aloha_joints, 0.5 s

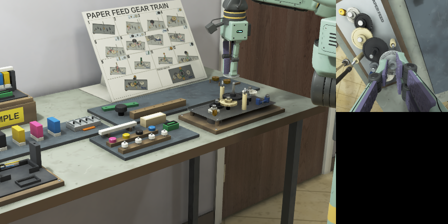R joints 67 108 -66 120 -63 101 -7, 596 -17 130, 0 0 -100, 91 -40 0, 13. Torso joints 552. Base. Camera -505 1156 570, 72 -61 -34, -64 -77 1
[1.177, 1.877, -1.154, 2.091, -1.095, 1.755, -0.130, 0.11, 0.552, 0.000, 0.000, 0.000]

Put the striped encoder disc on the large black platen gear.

[1.166, 1.874, -1.115, 2.185, -1.049, 1.744, -0.112, 0.00, 0.552, 0.000, 0.000, 0.000]
